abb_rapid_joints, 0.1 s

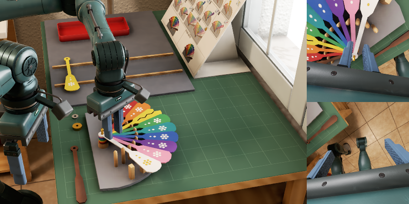R joints 108 45 -88 115 -72 98 -109, 385 -158 197, 0 0 -100, 0 -100 0, 110. L joints 95 25 -95 90 94 -87 31, 485 80 83, 0 1 -100, -56 -83 -1, 22. Torso joints 246. Base. Camera 715 -800 808, -12 81 -58, 99 15 0
T_ROB_R: MoveAbsJ [107.8,44.8,-88.1,114.8,-72.4,97.6,-108.6], vmax, fine, tool0;
T_ROB_R: g_MoveTo 110.0;
T_ROB_L: MoveAbsJ [94.6,24.7,-95.4,89.8,93.9,-86.9,31.0], vmax, fine, tool0;
T_ROB_L: g_MoveTo 21.8;
Set_torso [246.3];
Set_base [0.0,0.0,0.0];

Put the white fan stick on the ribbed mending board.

T_ROB_L: MoveAbsJ [93.5,24.7,-95.9,89.8,92.9,-85.9,31.0], vmax, fine, tool0;
Set_base [0.1,-0.1,0.0];
